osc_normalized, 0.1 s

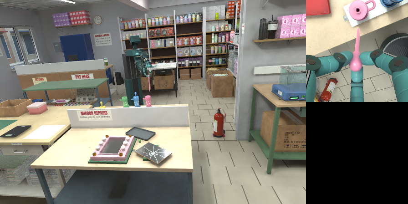R 586 -298 363, 10 -10 -99, -95 27 -13, 9, tips 0 -15 151, 11 6 150, -10 6 150. Base. Camera 2160 -1695 827, -70 63 -35, 69 72 -9

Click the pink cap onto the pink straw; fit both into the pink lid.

[-0.031, -0.124, -0.020, 0.050, 0.031, -0.031, 0.46, 0.000, 0.000, 0.000, 0.000, 0.000, 0.000, 0.000, 0.000, 0.000, 0.000, 0.000, 0.000]
